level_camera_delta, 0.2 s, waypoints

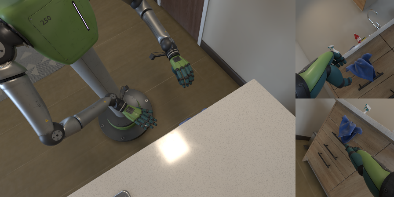R -157 964 316, 36 91 -21, 79 -42 -45, 28, tips 55 104 74, 26 141 101, 4 153 102, -18 145 97, -40 122 85. L 63 768 423, 26 64 -72, -22 77 60, 51, tips 15 -14 124, 21 -80 125, 4 -80 125, -13 -80 122, -28 -82 109. Camera 1623, -13 90 42, 99 14 0

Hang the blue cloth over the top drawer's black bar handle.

done
